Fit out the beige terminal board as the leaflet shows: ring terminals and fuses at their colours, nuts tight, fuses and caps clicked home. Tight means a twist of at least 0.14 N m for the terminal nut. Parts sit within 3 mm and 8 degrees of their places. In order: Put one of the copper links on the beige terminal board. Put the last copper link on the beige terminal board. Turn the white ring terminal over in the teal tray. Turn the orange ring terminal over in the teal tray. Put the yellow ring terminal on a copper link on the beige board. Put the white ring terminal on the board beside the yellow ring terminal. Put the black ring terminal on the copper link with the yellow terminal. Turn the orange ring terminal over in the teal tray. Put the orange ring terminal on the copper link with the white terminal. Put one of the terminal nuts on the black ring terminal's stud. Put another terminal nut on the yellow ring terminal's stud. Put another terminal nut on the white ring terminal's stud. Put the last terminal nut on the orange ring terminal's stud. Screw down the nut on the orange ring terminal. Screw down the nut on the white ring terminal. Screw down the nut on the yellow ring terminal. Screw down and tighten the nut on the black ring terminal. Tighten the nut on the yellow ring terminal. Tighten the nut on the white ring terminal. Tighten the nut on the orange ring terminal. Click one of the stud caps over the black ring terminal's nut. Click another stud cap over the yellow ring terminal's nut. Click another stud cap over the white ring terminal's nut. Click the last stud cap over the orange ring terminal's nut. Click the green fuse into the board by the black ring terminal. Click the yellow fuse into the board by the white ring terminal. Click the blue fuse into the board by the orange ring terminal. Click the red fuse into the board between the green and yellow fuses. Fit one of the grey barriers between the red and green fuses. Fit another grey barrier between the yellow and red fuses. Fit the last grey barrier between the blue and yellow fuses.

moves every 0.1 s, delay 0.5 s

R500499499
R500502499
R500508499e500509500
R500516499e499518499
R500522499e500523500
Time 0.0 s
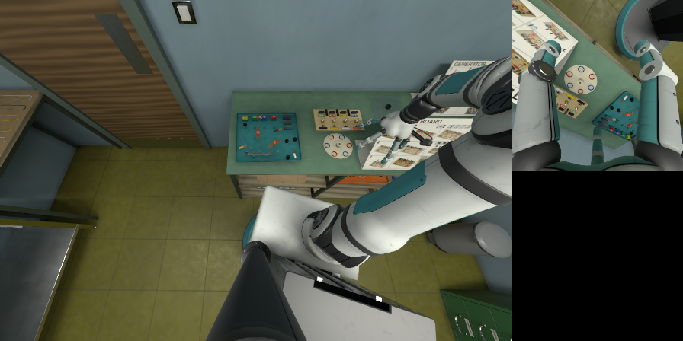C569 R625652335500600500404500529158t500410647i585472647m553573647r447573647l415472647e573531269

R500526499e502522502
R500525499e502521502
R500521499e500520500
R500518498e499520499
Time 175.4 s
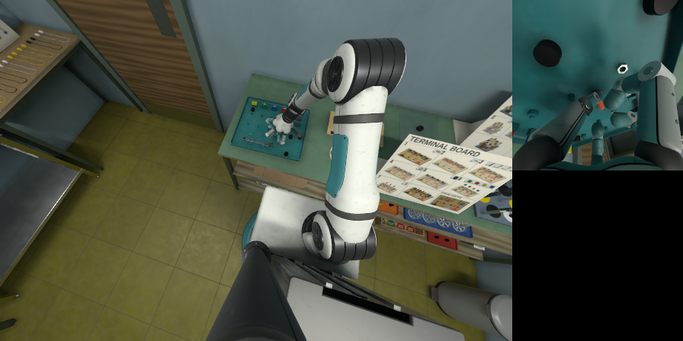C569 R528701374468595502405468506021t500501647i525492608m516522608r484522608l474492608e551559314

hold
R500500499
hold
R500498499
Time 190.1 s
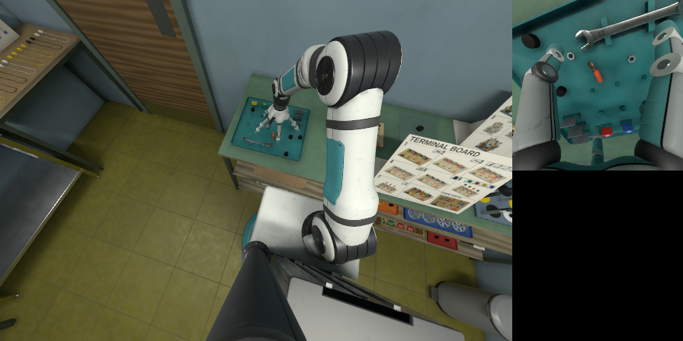C569 R528688378500600500494500600158t500412648i607465634m552572647r448571647l392465633e542553308

R499502502500460500500t500508500m494492500r506492500
R499502503500457500500t500506500m494492500r506492500
R499502503500456500500t500504500m494492500r506492500
R499502502501455500500t500504500m493491500r506491500
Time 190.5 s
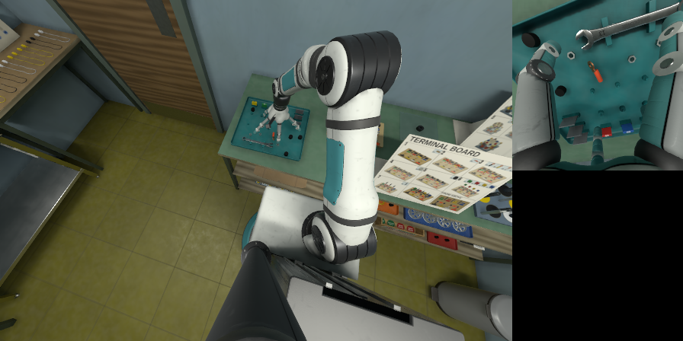C569 R528688378500600500490500600158t500412647i612463630m552572647r448572647l388464629e542553308

R499502502501456500500t500505500m493491500r507491500
R499501502500462500500t500506500m493491500r507491500
R499500502500471500500t500507500m494491500r507491500
R499500501500482500500t500508500m494491500r506491500
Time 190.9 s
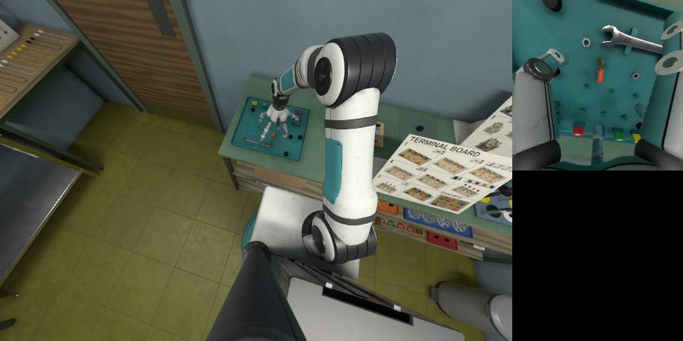C569 R528690380500600500439500580135t500426647i612463629m545562647r455562647l387463629e542555309

Rt500508500m493490500r507491500
Rt500508500m493490500r507490500
Rt500508500m493490497r507490497
Rt500509500m493491493r507490493
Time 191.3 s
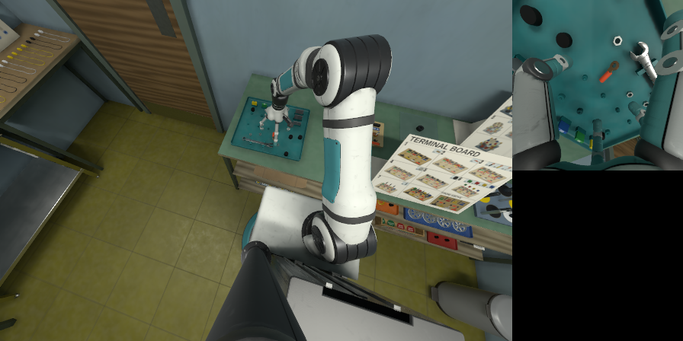C569 R527691381500600500403500523111t500433647i612463629m536550647r464550647l387463629e542556310

Rt500510500m493491489r507491489
Rt500510499m494491489r506491489
Rt500511494m494492492r506492492
Rt500511490m494492496r506492496
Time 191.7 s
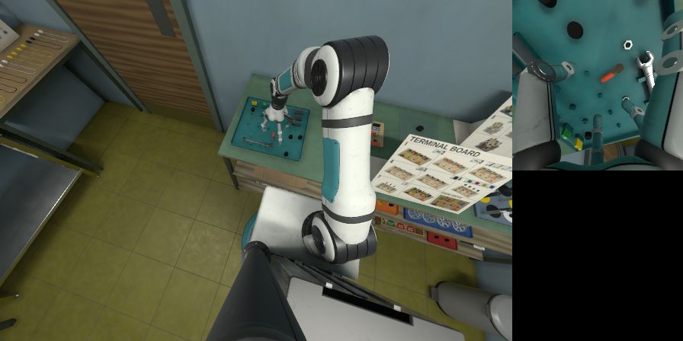C569 R527691382500600500401500512090t500442647i612463629m529540647r471540647l387463629e541556311

Rt500511488m494492499r506492499
Rt500510492m497496500r503496500
Rt500510496m497496500r503496500
Rt500508499m497496500r503496500
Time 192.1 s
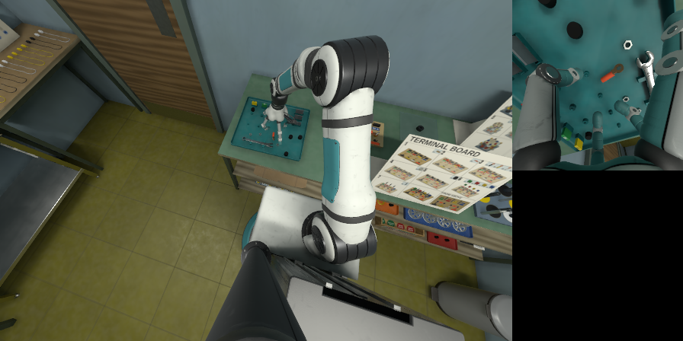C569 R527691382500600500401500513061t500453647i612463629m520528636r480528636l387463629e541556311

Rt500506499
Rt500505499
Rt500506500
Rt500502499i500500501m499498499r501498499l501501502
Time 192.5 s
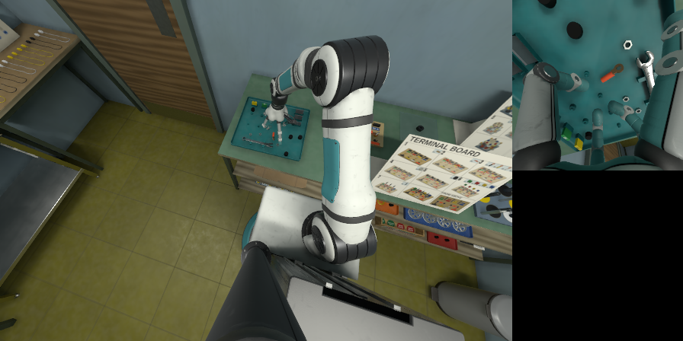C569 R527691382500600500401500513037t500468634i612463629m514519633r486519633l387463629e541556311

Rt500501500m500499500r500500499l500500501
Rt500501500
Rm500501500r499501500
hold
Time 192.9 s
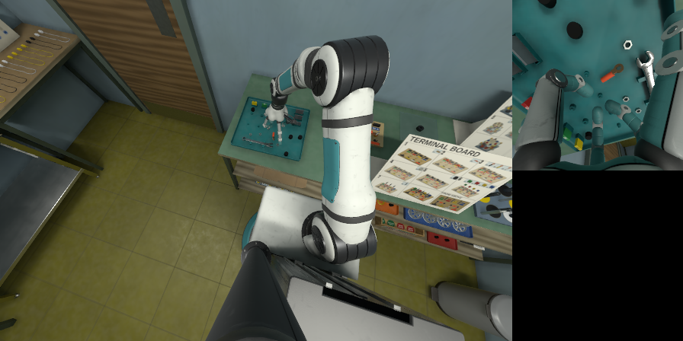C569 R527691382500600500401500513026t500477633i612463629m511516633r489516633l387463629e541556311

Rl498500498
Ri500500499
R499502496
R495509491i501500499
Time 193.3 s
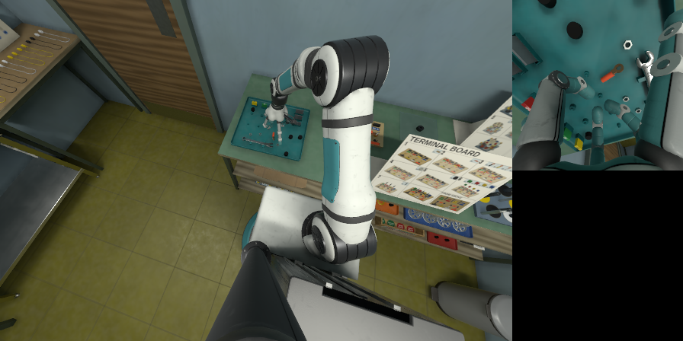C569 R527691382500600500401500513022t500480633i613463629m511515633r489515632l387463629e541556311

R491516487l497499497
R490519486
R492518488500499500500
R496516493l498499498
R500511497
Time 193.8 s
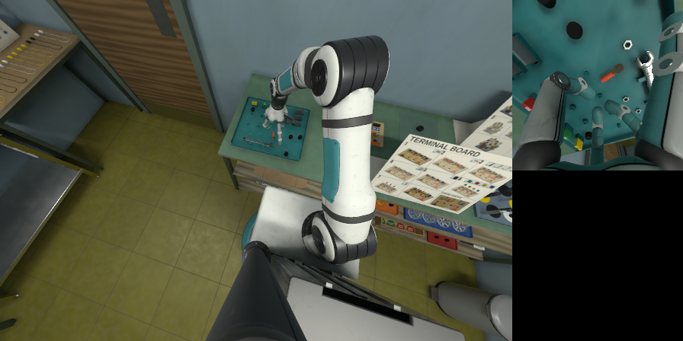C569 R526692381500600500401500513023t500481633i611464630m511516633r489516632l389464631e541556311

R501505499
R500501499
R497500499
R496500499
